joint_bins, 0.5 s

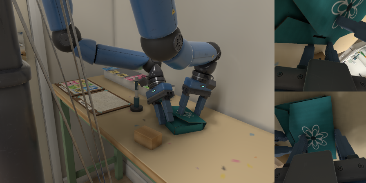R joints -16 17 67 9 -96 -56, 456 -72 41, -25 8 -97, 92 -29 -26, 61. L joints -23 1 77 42 -77 21, 351 -60 33, -20 -63 -76, 20 -78 59, 27. Torso joints 804. Base. Camera -168 -605 410, 55 76 -34, 81 -59 0

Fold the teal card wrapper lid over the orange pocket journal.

121 113 152 119 135 135 164 128 128 128 128 128 128 70 128 128 128 128
